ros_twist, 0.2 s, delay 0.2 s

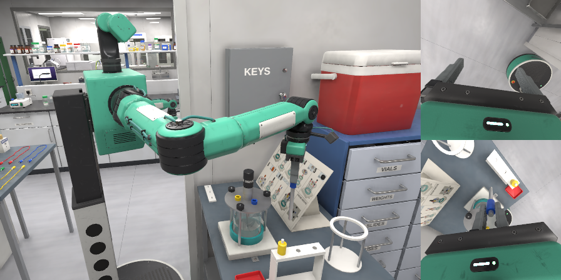R 466 -610 347, 0 -2 -100, -76 -65 1, 18. L 482 627 131, 0 0 -100, 0 -100 0, 110. Base. Camera -71 -1137 736, 41 84 -35, 90 -44 -2

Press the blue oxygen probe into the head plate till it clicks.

right_twist: {linear: {x: -0.068, y: 0.196, z: 0.032}, angular: {x: -0.01, y: -0.01, z: -0.56}}
right_gripper: {position: 0.000}
left_twist: {linear: {x: 0.000, y: 0.000, z: 0.000}, angular: {x: 0.00, y: 0.00, z: 0.00}}
left_gripper: {position: 0.110}
cmd_vel: {linear: {x: 0.000, y: 0.000}, angular: {z: 0.00}}
